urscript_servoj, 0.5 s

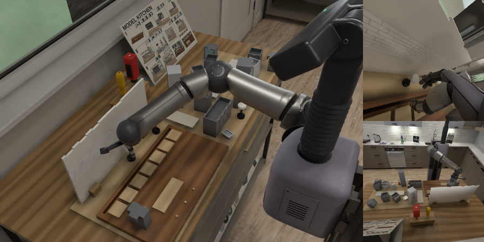R joints 102 10 60 73 -104 -82 113, 590 -44 122, -4 -3 -100, 66 -75 -1, 38, tips 13 15 104, 20 66 106, 5 66 105, -8 34 55. Torso joints 827. Base. Camera 48 546 993, 36 -62 -69, -88 -47 -4
servoj([1.7781, 0.1791, 1.0401, 1.2782, -1.8207, -1.4335, 1.9652])
rq_move(136)
set_thumb([0.013, 0.015, 0.104])
set_index([0.020, 0.066, 0.106])
set_middle([0.005, 0.066, 0.105])
set_ring([-0.008, 0.034, 0.055])
set_torso([0.827])
set_base([0.000, 0.000, 0.0000])

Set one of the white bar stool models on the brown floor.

servoj([1.7353, 0.1751, 1.0099, 1.0758, -1.7824, -1.4258, 1.9959])
rq_move(120)
set_thumb([0.013, 0.012, 0.104])
set_index([0.020, 0.067, 0.106])
set_middle([0.005, 0.067, 0.106])
set_ring([-0.008, 0.034, 0.056])
set_base([0.000, 0.000, -0.0001])
